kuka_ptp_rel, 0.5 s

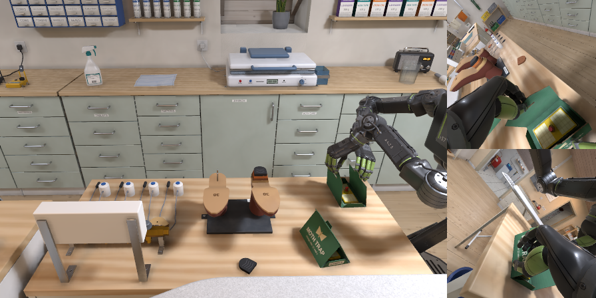R joints 51 57 -69 125 86 -33 -41, 379 -53 51, 28 36 -89, -1 93 37, 28, tips 15 25 124, 21 68 126, 4 68 125, -13 69 122, -27 71 109. L joints 78 18 -71 98 50 -92 63, 518 0 130, -6 0 -100, -99 15 6, 0, tips 16 -42 124, 21 -55 125, 4 -53 125, -13 -50 122, -27 -51 110. Torso joints 349. Base. Camera 971 1003 789, -2 -87 -49, -100 2 0

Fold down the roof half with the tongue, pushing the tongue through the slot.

R: PTP_REL {A1 -2.77, A2 -0.24, A3 0.18, A4 -5.81, A5 9.84, A6 6.13, A7 -14.80}
R: GRIP(28.1)
L: PTP_REL {A1 -2.03, A2 3.05, A3 -3.00, A4 12.94, A5 -10.85, A6 -1.20, A7 8.65}
